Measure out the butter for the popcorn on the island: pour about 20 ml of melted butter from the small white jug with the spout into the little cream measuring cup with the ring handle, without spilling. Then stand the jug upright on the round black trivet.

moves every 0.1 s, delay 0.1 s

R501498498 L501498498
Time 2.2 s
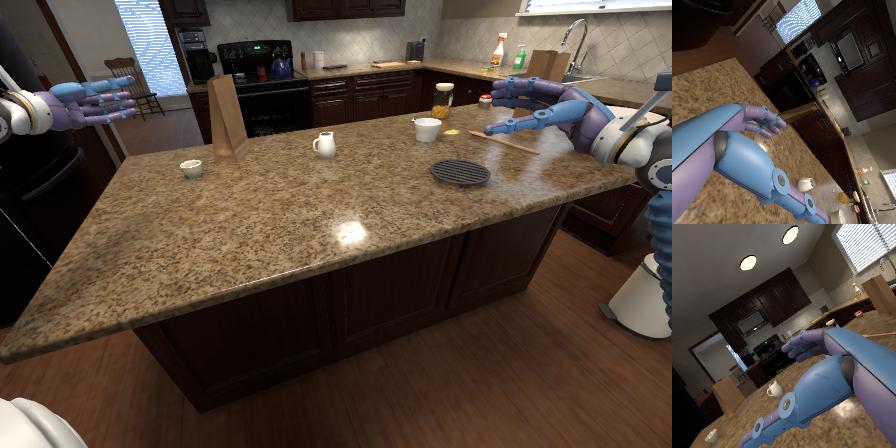C536 R560531369411506545543476587116t515473639i523611642m506611642r489611637e630636262 L389523400572496569564465431116t515527639i523389642m506389642r489389637e328614282 E525530

R501496498e503496499 L500495498e503503503
R500491498e510486495 L500490498e510506511
R500484498e514476492 L500484497e515504515
R500478497501500500500e514469491 L501479497501500500500e516499515
R500474497e513466492 L501475498e515493516
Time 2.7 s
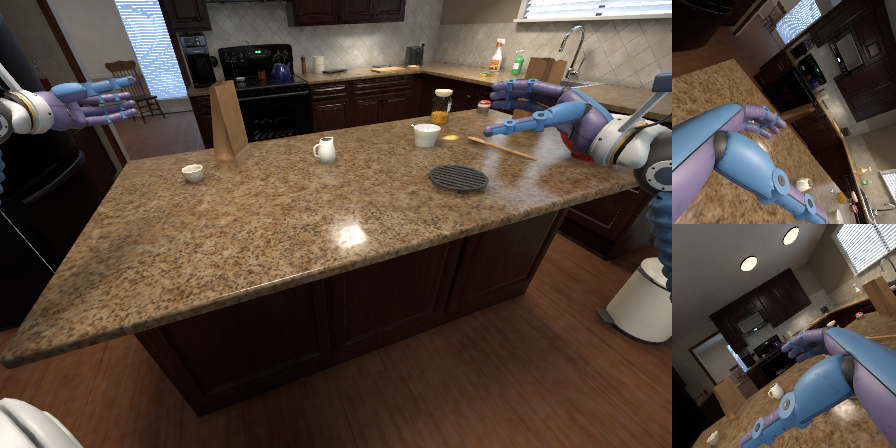C535 R561530370411506545543476587116t515473639i523611642m506611642r489611637e637631261 L390523401572495569564466431116t515527639i523389642m506389642r489388637e334620290 E525530

R501471498e511465495 L500471498e514488519
R501475499e508468496 L500473499e512487515
R501480499e504474495 L501479499e510488508
R504496498e497502504 L504499501
R501485495 L501494499
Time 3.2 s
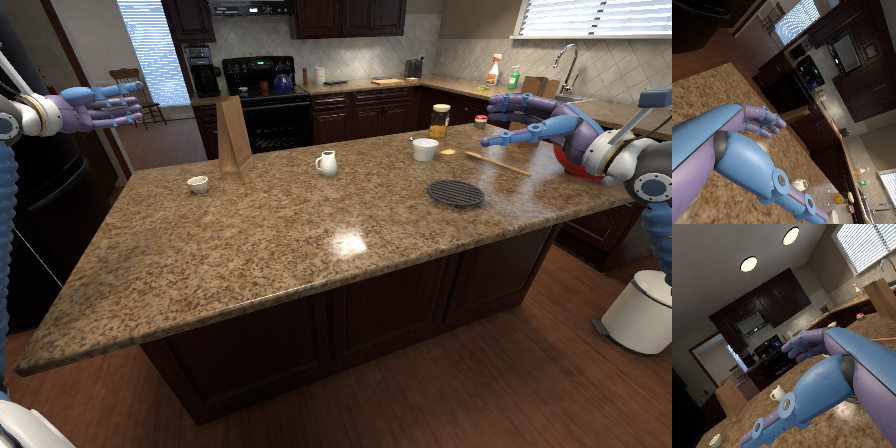C534 R563531372411506546543477587116t515473639i523611642m506611642r489612637e641629260 L391522403572496569564465431116t515527639i523389642m506389642r489388637e338622296 E525530

hold
hold
hold
Le497499495
Le493495491
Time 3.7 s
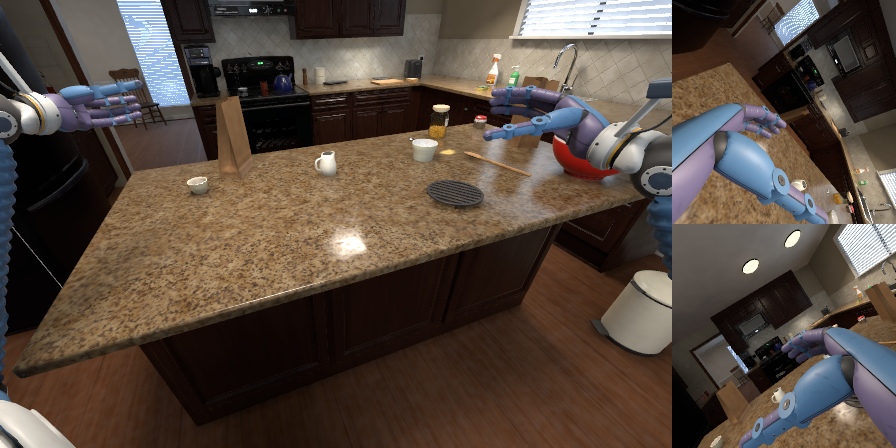C534 R562530371411506546543476587116t515473639i523611642m506611642r489612637e641629261 L391522403572495569564466431116t515527639i523389642m506389642r489388637e337622295 E525530

Le492493490
L500498498e493494491
Le497497496
R501498499 L501498499
hold
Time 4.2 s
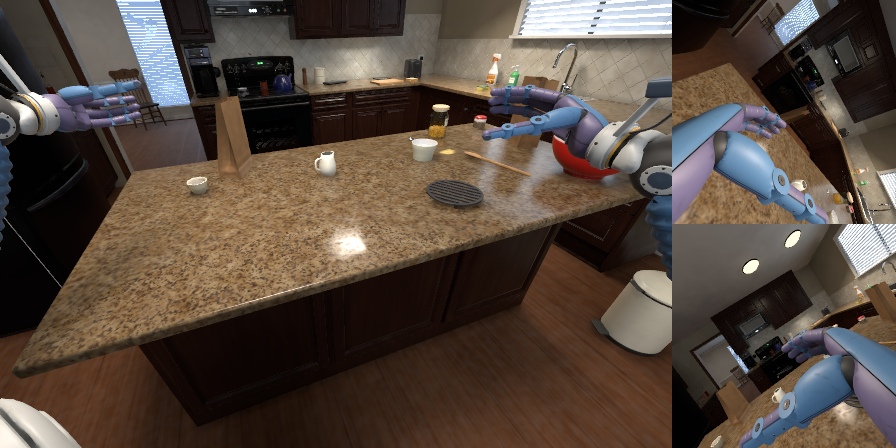C534 R562529371411506545543476587116t515473639i523611642m506611642r489612637e640628262 L390522403572495569564466431116t515527639i523389642m506389642r489388637e334620292 E525530

hold
L500498498 E507501
E530504
R500498498 E560509
E586512
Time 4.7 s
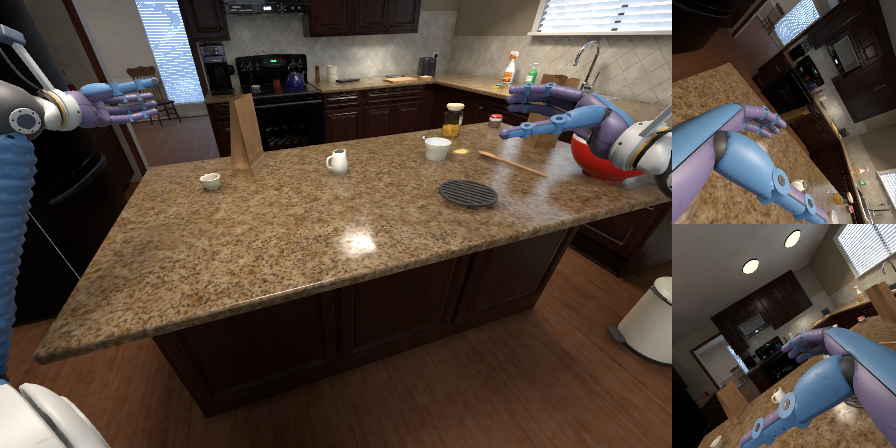C534 R578529363417506555552476582116t515473639i523611642m506611642r489612637e644628246 L411522413579495561556466424116t515527639i523389642m506389642r489388637e343619310 E532531

E595513
E583512
E554508
hold
hold
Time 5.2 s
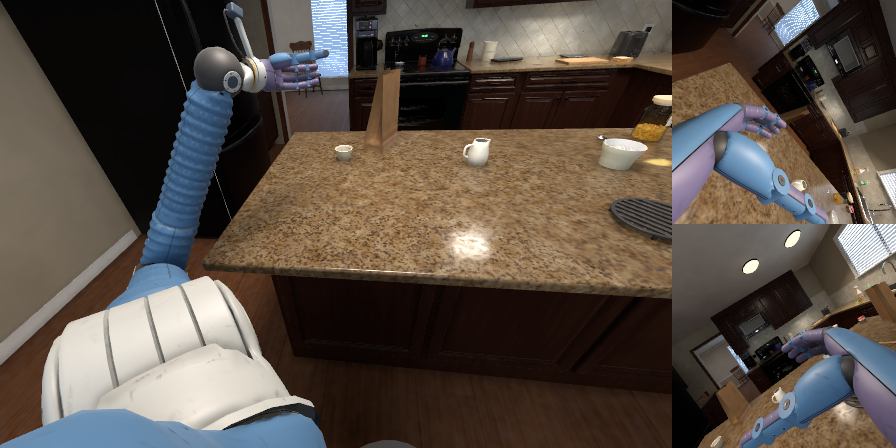C537 R623528323443506582579476557116t515473639i523611642m506611642r489612637e641627190 L487521432596495527524466409116t515527639i523389642m506389642r489388637e385618361 E553534

hold
hold
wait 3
Le491495496
Le483488494
Le480486492
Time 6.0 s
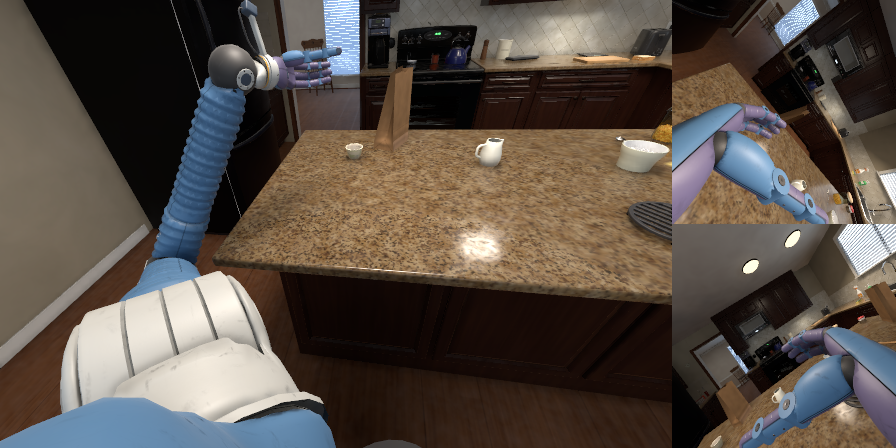C537 R625528321445506583580476555116t515473639i523611642m506611642r489612637e640627187 L491521432597495525522466409116t515527639i523389642m506389642r489388637e387617362 E554534

Le480486492
Le481485493
Le482486493
Le483485493
Le484485493
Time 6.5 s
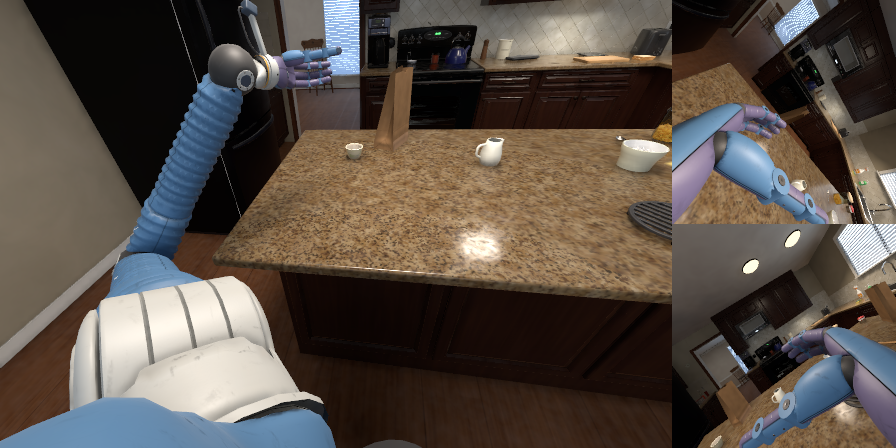C537 R625528321445506583580476555116t515473639i523611642m506611642r489612637e640627187 L491521432597495525522466409116t515527639i523389642m506389642r489388637e375607358 E554534

Le485485493
Le486484493
Le486485493
Le486484493
L500498498e487484493
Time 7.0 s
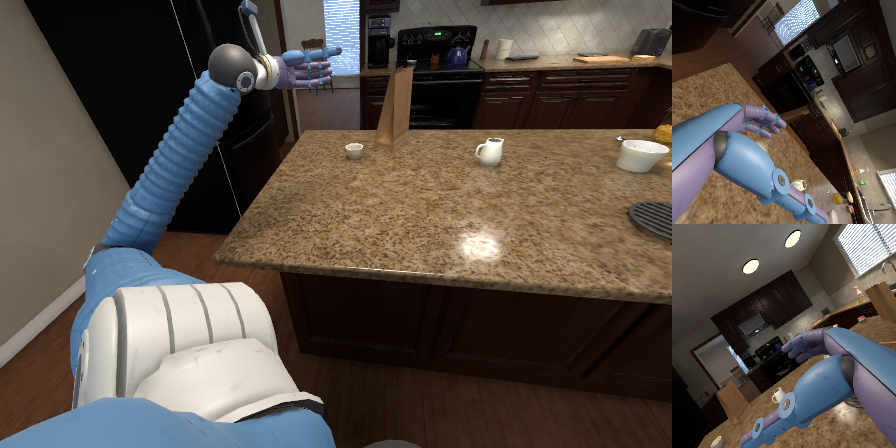C537 R625528321445506583580476555116t515473639i523611642m506611642r489612637e641627187 L491521432597495525522466409116t515527639i523389642m506389642r489388637e369601355 E554534

Le487484493
Le488484493
Le488485493
Le488484493
Le490484494
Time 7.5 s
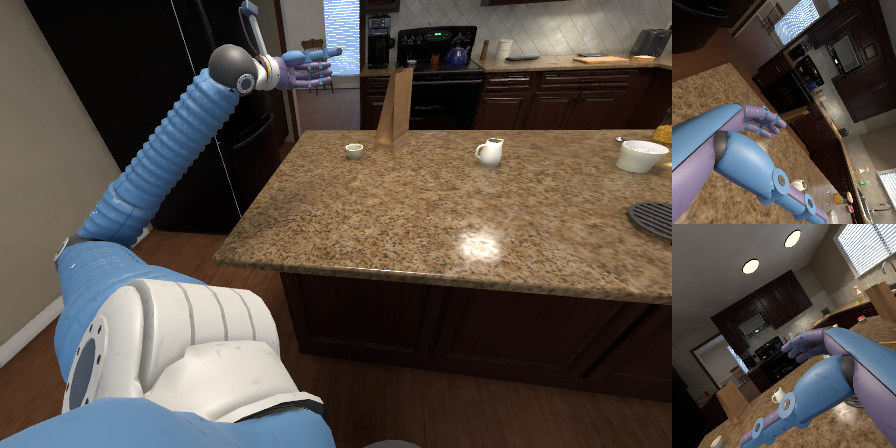C537 R626528321445506583580476555116t515473639i523611642m506611642r489612637e640627187 L491521432597495525522466409116t515527639i523389642m506389642r489388637e362592352 E554534

Le490484494
Le491486494
hold
hold
hold
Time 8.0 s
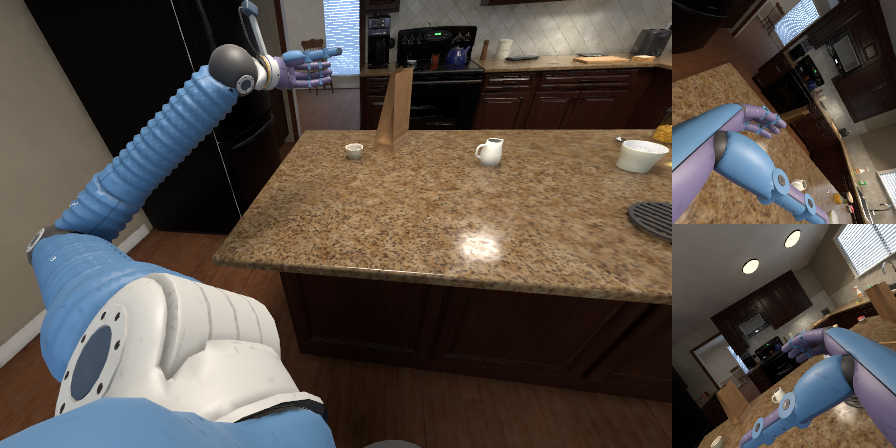C537 R626528321445506583580476555116t515473639i523611642m506611642r489612637e641627187 L491521432597495525522466409116t515527639i523389642m506389642r489388637e357585349 E554534

hold
hold
R499495498e502495498 L499495498e507510505
R499488497e506482491 L500491498e520524512
R499479497e507470487 L500484498500500501500e529527517
R499473498e507464488 L500474498500500500500e535521519
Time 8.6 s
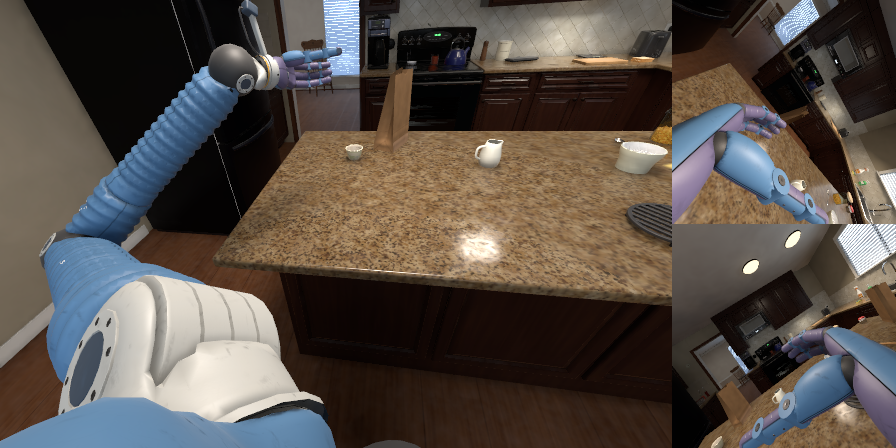C536 R626527321445506583580476555116t515473639i523611642m506611642r489612637e643622184 L492521433597495525522466409116t515527639i523389642m506389642r489388637e365595354 E554534

R499471498e506463490 L499467497e538516521
R500476498e504468491 L499470498e534509517
R501479498e501473493 L500476498e528504511
R501479498e501473494 L501478499e528504509
R500479499e501473493 L501478499e534506510
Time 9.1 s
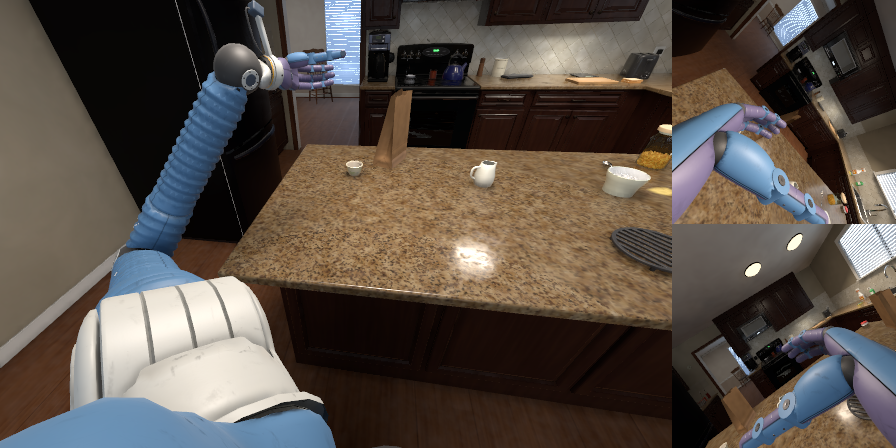C535 R629527323445506583580476555116t515473639i523611642m506611642r489612637e648617181 L494520434597495525522465409116t515527639i523389642m506389642r489388637e386612364 E554534

R500485499e499476492 L500484499e537510507
R500493499e499486493 L500492499e536516505
Re500496497 Le525514504
hold
L500497498
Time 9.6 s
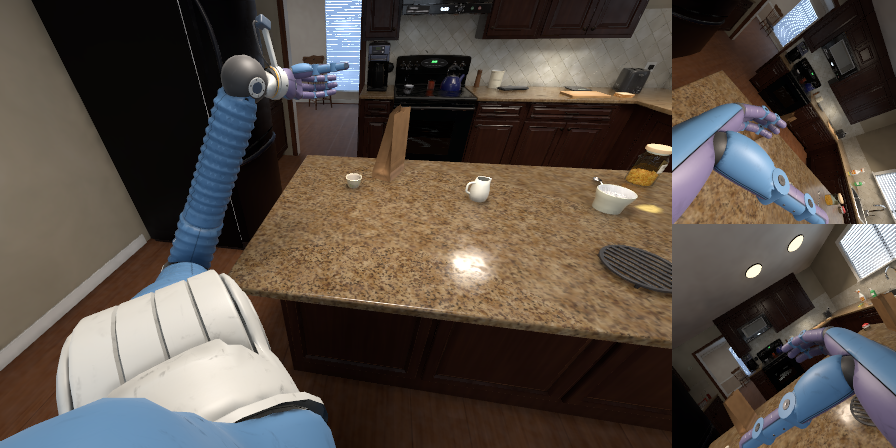C535 R630530324445506583580476555116t515473639i523611642m506611642r489612637e649618178 L496523436597495525522465409116t515527639i523389642m506389642r489388637e401625368 E554534

hold
hold
L500497497
L503496497501501500500
L507495497501502501500
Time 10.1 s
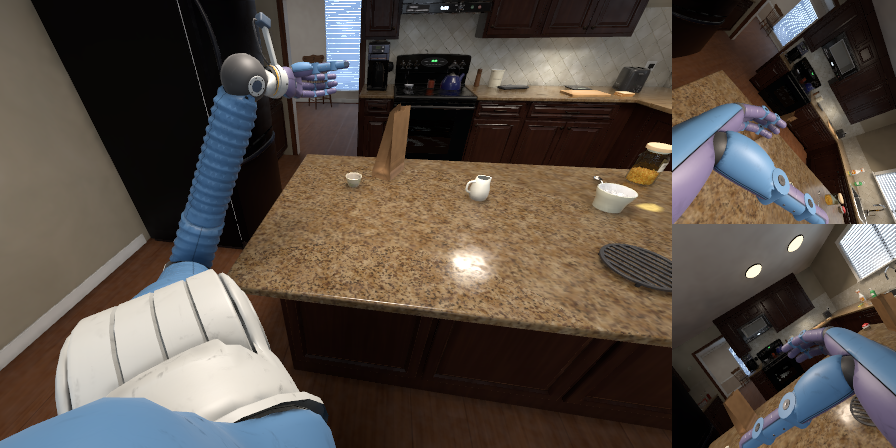C535 R630529324445506583580476555116t515473639i523611642m506611642r489612637e649618179 L496522435597495525521466409116t515527639i523389642m506389642r489388637e401624368 E554534

L511494497501502501500
L514494495502503501500
L518493494502505502500e496488506
L522492494502506503500e495483508
L526492493502506503500e497481510
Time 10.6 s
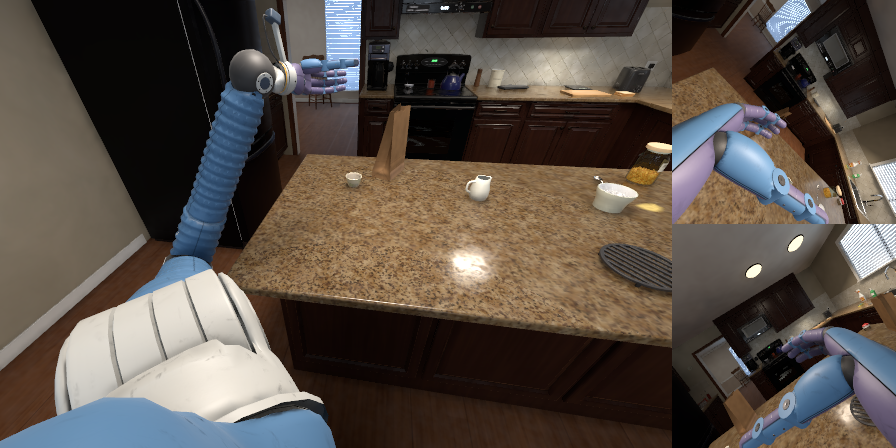C535 R630529324445506583580476555116t515473639i523611642m506611642r489612637e649618178 L504520433598498518516469406116t515527639i523389642m506389642r489388637e400618372 E554534

L529492491502507503500e496480510
R500499498 L532493490503507503500e494477510
L534493489503508504500
L535496488502509504500
L536497488502509505500e496470512
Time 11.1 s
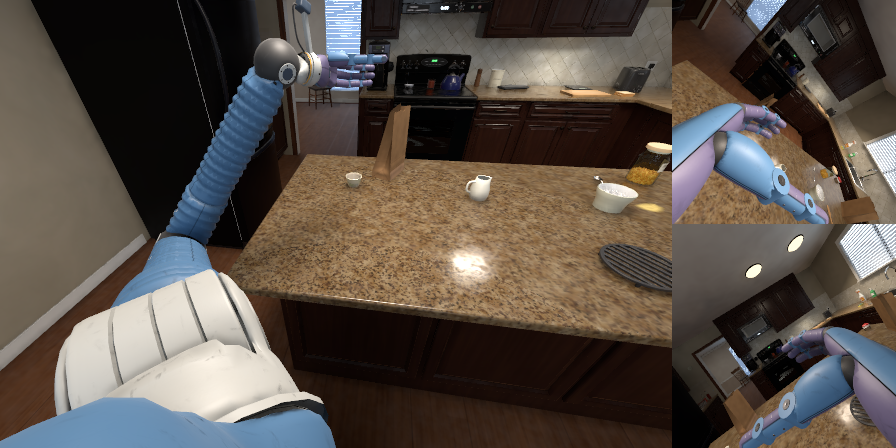C535 R630530324445506583580476555116t515473639i523611642m506611642r489612637e649618178 L521518429600504504505474404116t515527639i523389642m506389642r489388637e398605378 E554534

L537499487502509505500e494466511
L537500486502509505500e495463511
L536503487502509505500e496462510
L536506488501509506500
L535509488501508506500
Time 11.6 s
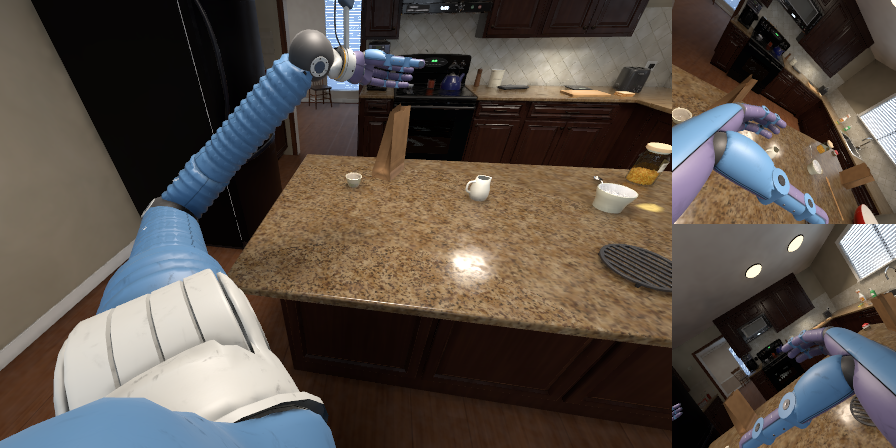C535 R630530324445506583580476555116t515473639i523611642m506611642r489612637e649618178 L542521422598513488491476403116t515527639i523389642m506389642r489388637e395584384 E554534

L532511489500507506500
L529514491500507506500
L526516493499506507500
L522518495499505507500
L518519498499504506500
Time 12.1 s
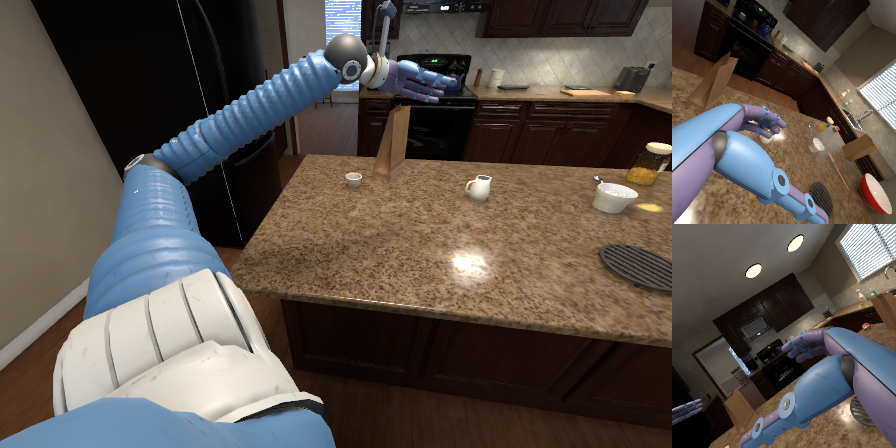C535 R630530324445506583580476555116t515473639i523611642m506611642r489612637e649618178 L557529417594524476482474405116t515527639i523389642m506389642r489388637e394564387 E554534

L514520501498503506500e501452498
L510518504498502506500e500447496
L506513506499501505500e500448494
L502511507499500504500e502448492
L499508510499499504500e502447490
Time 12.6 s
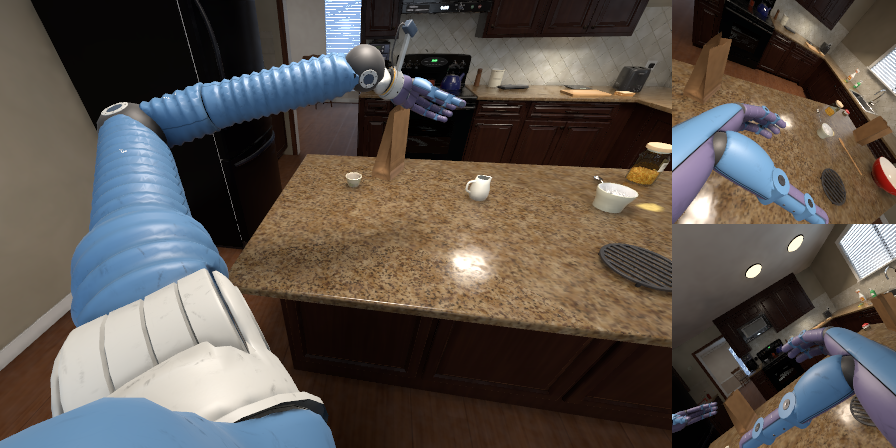C535 R630530324445506583580476555116t515473639i523611642m506611642r489612637e649618178 L564540419590533470480469407116t515527639i523389642m506389642r489388637e393533384 E554534

L495506513499498503500e503449488
L492506515500497503500e504452487
L489503517500496503500e505454486
L487501518500496502500e506456485
L484500519501495501500e506459484
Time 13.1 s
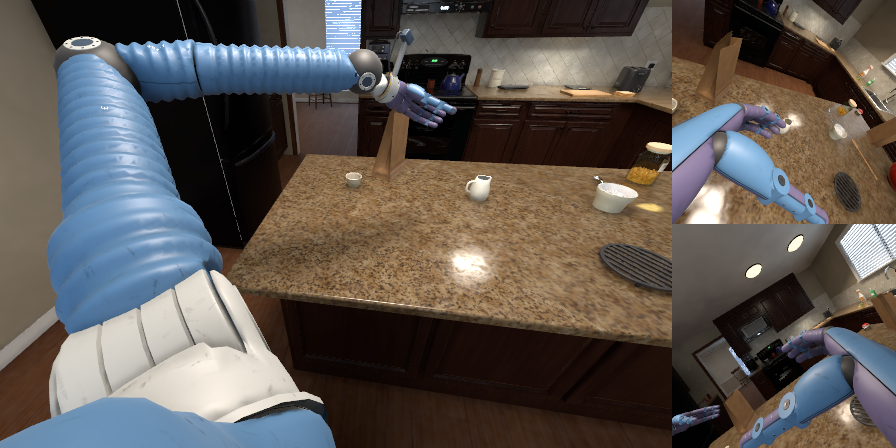C535 R630530324445506583580476555116t515473639i523611642m506611642r489612637e649618178 L560545429589537474486467407116t515527639i523389642m506389642r489388637e394508377 E554534

L482497520501494501500e506461483
L481494520501494501500e507463483
L480493519502494501500e507466483
L478491519502494501500e507470484
L478489519502494501500e507472484
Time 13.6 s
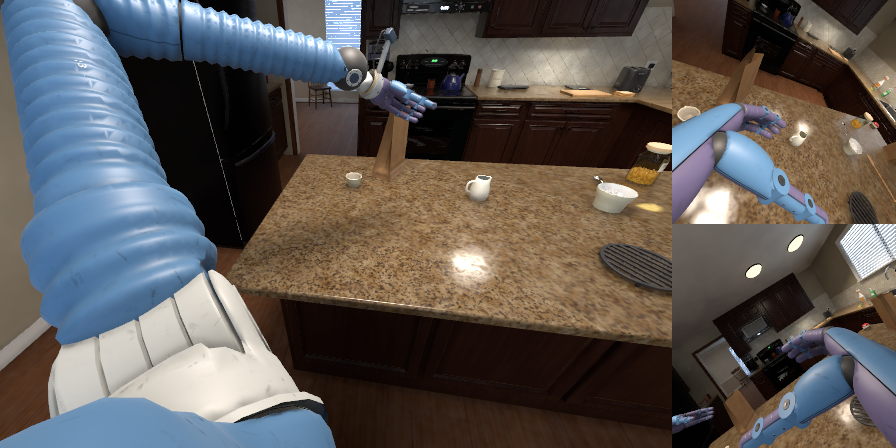C535 R630530324445506583580476555116t515473639i523611642m506611642r489612637e649618178 L550544441591539484496469405116t515527639i523389642m506389642r489388637e396489366 E554534

L478489517502494500500e508474485
L479489515503495500500e508476485
L480488514503495500500e507478486
L481488513502495500500e507482488
L483487511502496499500e506484490
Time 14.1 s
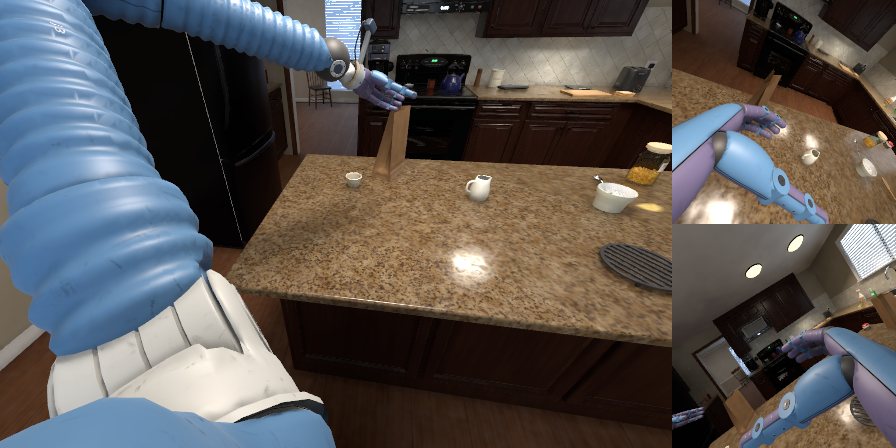C535 R630529324445506583580476555116t515473639i523611642m506611642r489612637e649618178 L539538451592539494506472404116t515527639i523389642m506389642r489388637e399476358 E554534

L485488509502497499500e506486491
L487490507502497500500e506488493
L490492504502497500500e505492495
L492493502e504494497
L495495501501499500500e504497499
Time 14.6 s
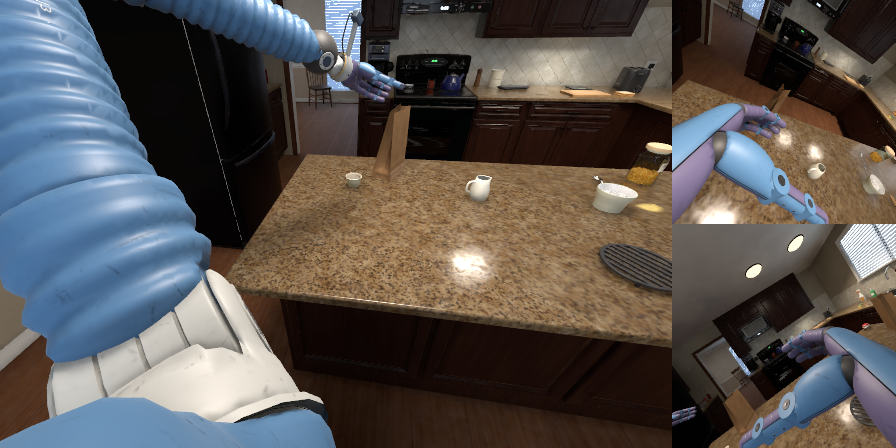C535 R630530324445506583580476555116t515473639i523611642m506611642r489612637e649618178 L533534456592538500511475404116t515527639i523389642m506389642r489388637e400471353 E554534

Le503499501
hold
hold
hold
hold
L499496497
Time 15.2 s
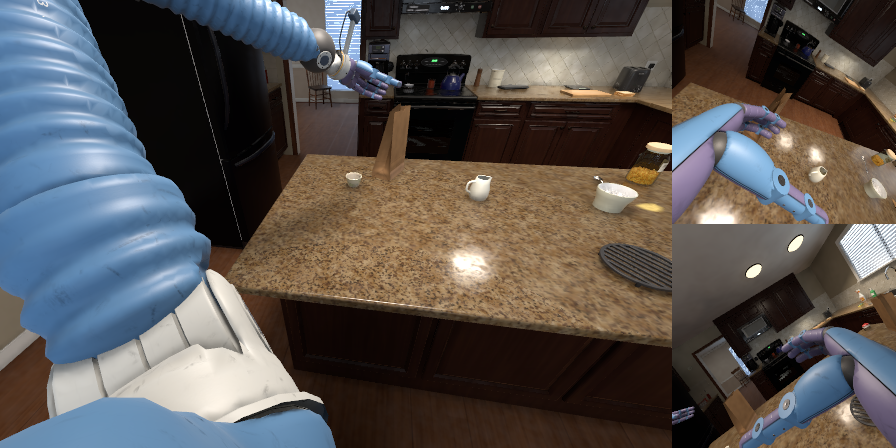C535 R630529324445506583580476555116t515473639i523611642m506611642r489612637e649618178 L531534457592538502512476404116t515527639i523389642m506389642r489388637e401470352 E554534

L499495496
hold
hold
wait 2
L499498499
L497498500
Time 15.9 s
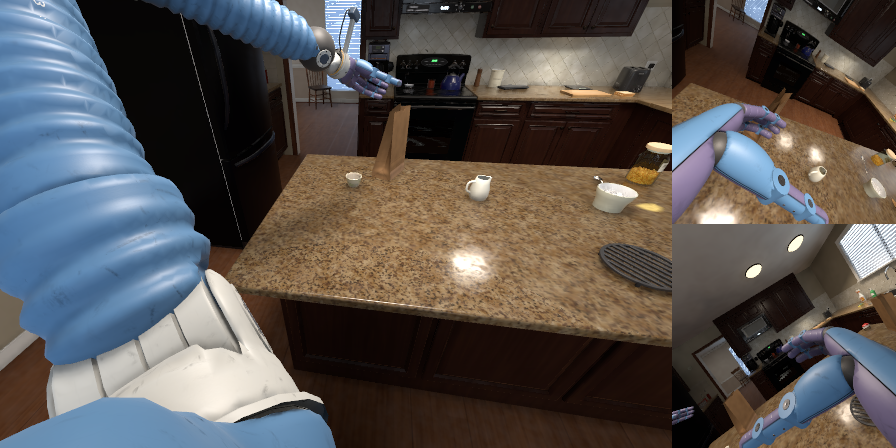C535 R630530324445506583580476555116t515473639i523611642m506611642r489612637e649618178 L531533456592538502512476404116t515527639i523389642m506389642r489388637e400470352 E554534

L495499502
L493499505501499499500
L491500508
L489500509501499499500
L487502511501499498500
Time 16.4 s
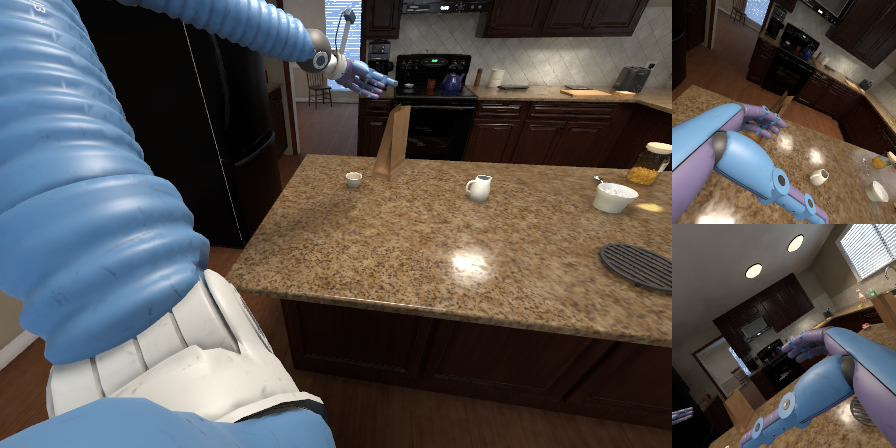C535 R630529324445506583580476555116t515473639i523611642m506611642r489612637e649618179 L528534460593537503512477404116t515527639i523389642m506389642r489388637e396475354 E554534

L485503513501499498500e487522511
L485505514501499498500e485526513
L484506516501498498500e486527513
L484508517e487529513
L485511517501499499500e488533514
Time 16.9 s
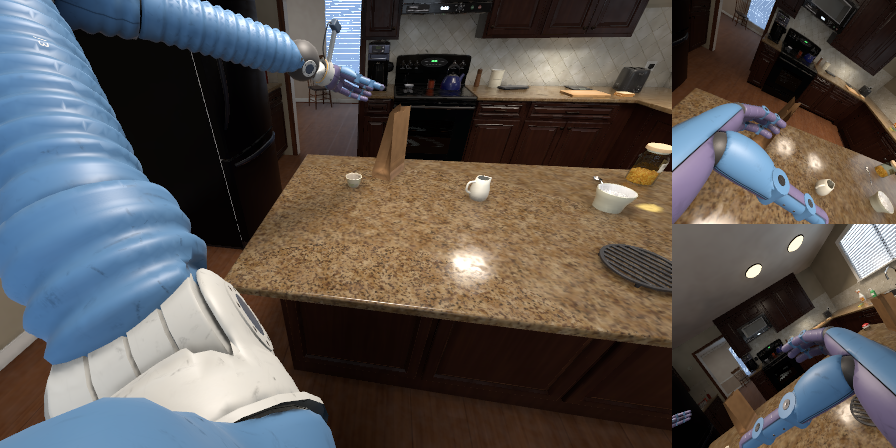C535 R630530324445506583580476555116t515473639i523611642m506611642r489612637e649618178 L520538468594534505514478403116t515527639i523389642m506389642r489388637e388488359 E554534

L485514518501499498500e488536516
L487517519501498498500e489539517
L488518520501498498500e491541518
L491522519501499499500e493544519
L495523519501499499500e496545519
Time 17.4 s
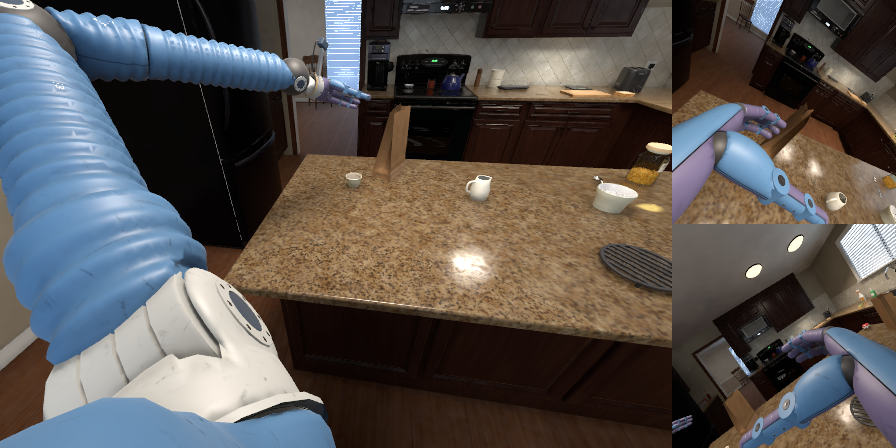C535 R630530324445506583580476555116t515473639i523611642m506611642r489612637e649618178 L513547480595531508515479403116t515527639i523389642m506389642r489388637e381509366 E554534

L499526519501500499500e499547520
L502528518501500499500e502550521
L507528517e506549521
L512531515501500500500e511549522
L517532514501501500500e514552522
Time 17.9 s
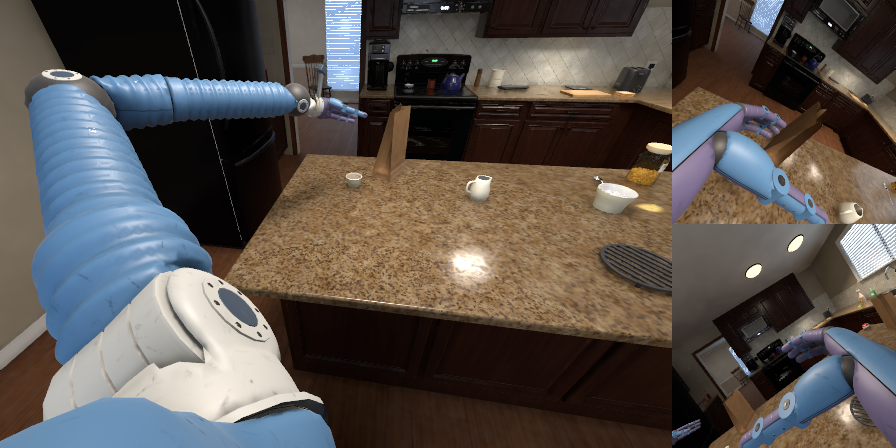C535 R630530324445506583580476555116t515473639i523611642m506611642r489612637e649618178 L515563490595530508515480403116t515527639i523389642m506389642r489388637e383533376 E554534

L522533513e518551522
L526536512500501501500e523547522
L529539511499501503500e528545522
L532541509499501504500e531544521
Re500499503 L536541507499501504500e534539520
